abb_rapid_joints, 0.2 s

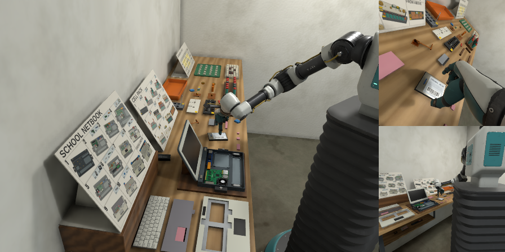R joints -15 49 90 18 -96 125, 235 -607 62, 0 0 -100, -53 -85 0, 54, tips 15 0 125, 15 93 126, 6 44 74, -10 40 66, -21 39 60. Torso joints 450. Base. Camera 1163 308 810, -54 -68 -50, -79 61 3
MoveAbsJ [-15.2,49.2,90.2,18.0,-95.8,124.5], vmax, fine, tool0;
g_MoveTo 53.7;
Set_thumb [14.9,-0.1,124.6];
Set_index [14.8,93.4,125.6];
Set_middle [6.1,43.7,74.5];
Set_ring [-9.9,39.9,65.9];
Set_little [-21.0,38.9,59.6];
Set_torso [450.1];
Set_base [0.0,0.0,0.0];

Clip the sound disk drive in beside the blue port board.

MoveAbsJ [-12.0,44.3,83.9,12.9,-92.7,121.8], vmax, fine, tool0;
g_MoveTo 53.4;
Set_thumb [15.0,-0.2,124.6];
Set_index [14.9,92.8,125.5];
Set_middle [6.1,43.7,74.6];
Set_ring [-10.0,39.9,66.0];
Set_little [-20.8,38.9,59.7];
Set_base [-0.1,-0.1,0.0];
